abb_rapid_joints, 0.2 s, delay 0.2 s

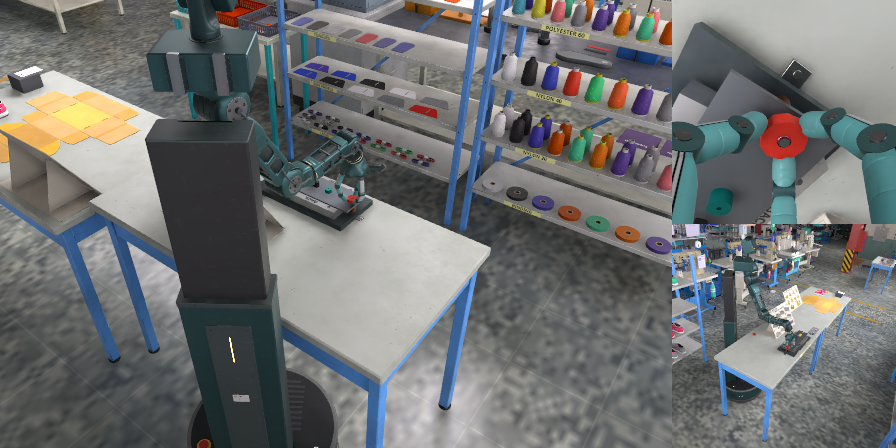R joints 40 24 74 7 -66 167, 450 -302 76, -10 6 -99, -88 47 12, 28, tips 0 -23 152, 19 11 152, -20 11 152. Torso joints 823. Base. Camera -1117 -319 1204, 78 4 -62, 4 -100 -1
MoveAbsJ [40.3,24.2,74.2,7.4,-66.1,166.9], vmax, fine, tool0;
g_MoveTo 28.4;
Set_thumb [0.0,-22.6,151.8];
Set_index [19.0,11.0,152.2];
Set_middle [-19.9,11.5,151.5];
Set_torso [822.7];
Set_base [0.0,0.0,0.0];

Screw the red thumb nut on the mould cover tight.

MoveAbsJ [40.7,24.4,74.1,11.1,-67.2,159.7], vmax, fine, tool0;
g_MoveTo 28.2;
Set_thumb [0.0,-23.9,152.0];
Set_index [20.1,11.0,152.2];
Set_middle [-20.9,11.5,151.6];
